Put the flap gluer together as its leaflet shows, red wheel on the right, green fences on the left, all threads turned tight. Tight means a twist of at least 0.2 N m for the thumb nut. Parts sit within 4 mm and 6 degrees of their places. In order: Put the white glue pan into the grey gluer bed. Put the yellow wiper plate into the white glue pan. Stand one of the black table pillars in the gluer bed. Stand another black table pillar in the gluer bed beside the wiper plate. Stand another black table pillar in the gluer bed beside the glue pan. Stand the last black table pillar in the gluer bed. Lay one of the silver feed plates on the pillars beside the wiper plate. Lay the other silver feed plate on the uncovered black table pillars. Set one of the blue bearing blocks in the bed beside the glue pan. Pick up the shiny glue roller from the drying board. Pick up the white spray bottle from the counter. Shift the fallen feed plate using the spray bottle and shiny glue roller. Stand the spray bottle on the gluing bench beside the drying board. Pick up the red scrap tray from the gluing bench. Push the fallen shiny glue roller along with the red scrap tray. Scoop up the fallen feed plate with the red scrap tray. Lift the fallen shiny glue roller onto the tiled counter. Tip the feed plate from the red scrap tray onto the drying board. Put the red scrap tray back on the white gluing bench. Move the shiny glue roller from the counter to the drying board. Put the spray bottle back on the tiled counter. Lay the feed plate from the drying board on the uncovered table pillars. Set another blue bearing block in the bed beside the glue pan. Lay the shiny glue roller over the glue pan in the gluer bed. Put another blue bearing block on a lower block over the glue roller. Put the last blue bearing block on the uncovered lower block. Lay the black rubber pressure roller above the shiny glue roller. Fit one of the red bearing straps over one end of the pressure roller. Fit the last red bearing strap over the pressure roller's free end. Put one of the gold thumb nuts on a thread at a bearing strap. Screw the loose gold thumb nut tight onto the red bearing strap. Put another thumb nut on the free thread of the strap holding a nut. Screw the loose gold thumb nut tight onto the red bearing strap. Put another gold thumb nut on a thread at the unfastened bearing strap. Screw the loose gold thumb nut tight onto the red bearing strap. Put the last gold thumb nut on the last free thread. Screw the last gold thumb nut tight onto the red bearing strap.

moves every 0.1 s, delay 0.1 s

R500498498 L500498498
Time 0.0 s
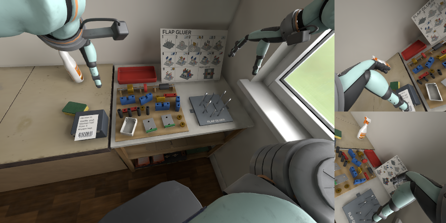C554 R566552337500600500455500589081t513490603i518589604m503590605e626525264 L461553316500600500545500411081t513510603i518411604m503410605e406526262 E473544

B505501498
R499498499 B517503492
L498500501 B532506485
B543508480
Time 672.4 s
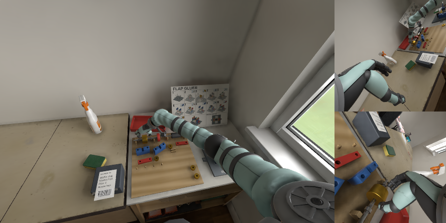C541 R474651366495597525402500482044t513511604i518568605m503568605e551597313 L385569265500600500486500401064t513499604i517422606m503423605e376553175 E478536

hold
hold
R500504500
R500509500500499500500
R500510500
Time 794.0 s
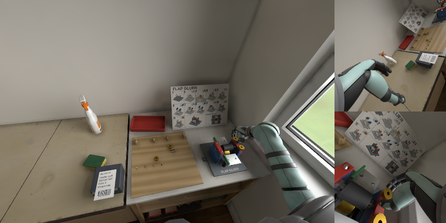C541 R602639355500600500499500600031t513517604i518561605m503561605e606611260 L384569265500600500486500401064t513499604i517422606m503423605e376553175 E478536

Rt500499500i500495500m500495500
Ri500495500m500495500
Ri500499500m500495500
Rm500495500
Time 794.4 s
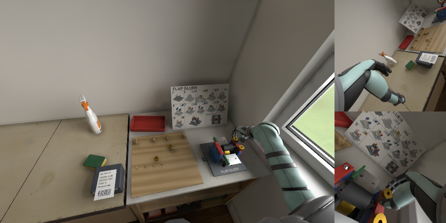C541 R602639355500600501499499600023t513519604i518555606m503554605e606611260 L384569265500600500486500401064t513499604i517422606m503423605e376553175 E478536

Rt500504499i500496499m500499499
Rt501513497i499490497m500497498
Rt502521494i499485495m501494497
Rt502522493i499484494m501492496
hold
R500498499499507500500i499484494m500492497
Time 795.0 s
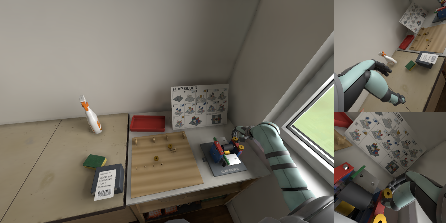C541 R602639355500600501499499600018t512522604i518553605m504552605e606611260 L384569265500600500486500401064t513499604i517422606m503423605e376553175 E478536

R500498499499519500500e487510502
R500498499500526500500t504521493
R500498498500529500500
R501498498500530500500
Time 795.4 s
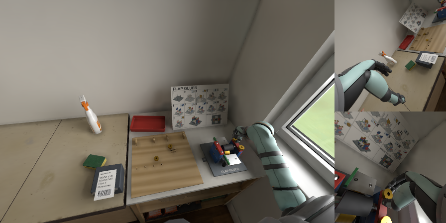C541 R602639355499600500528500596018t508522604i518552605m503553605e601614261 L384569265500600500486500401064t513499604i517422606m503423605e376553175 E478536

R501499499500529499500t510521494m500490496
R502499498500529499500
R503498497500530500500i499488495
R503498497500530500500
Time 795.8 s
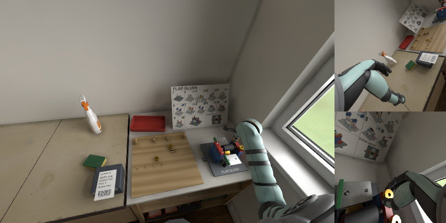C541 R602639355499600500566500575017t509523604i519551605m502554606e590620266 L384569265500600500486500401064t513499604i517422606m503423605e376553175 E478536

R503499497499530499500
R503499497499523499500t510520493m501488495
R502498496499511499500
R503498496t513520493
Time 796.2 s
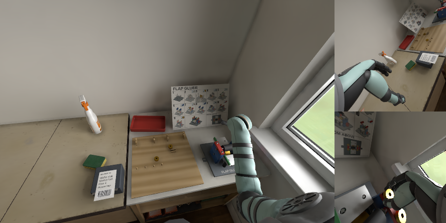C541 R602639355500600500589500547016t511524604i520550604m502555606e577623273 L384569265500600500486500401064t513499604i517422606m503423605e377553174 E478536

R504498495500501500500t505518494i497487496m502484494
hold
Rt500517494
Rt500509497i498494497m501492497
Rt500500499i500500499m499500500
